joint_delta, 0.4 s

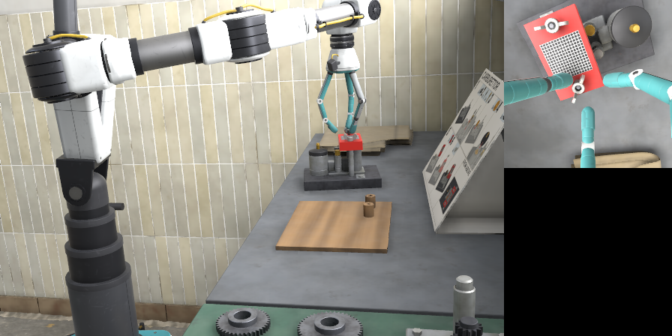R joints 102 -7 -90 40 -86 94 99, 646 162 133, 0 0 -100, -62 78 0, 38, tips 0 -25 200, 22 13 199, -22 13 199. Torso joints 272. Base. Camera 555 -1408 468, -10 96 -26, 99 8 -7

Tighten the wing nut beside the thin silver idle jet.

R500521505575503498513501t500500500i499500500m499501500 B500500500
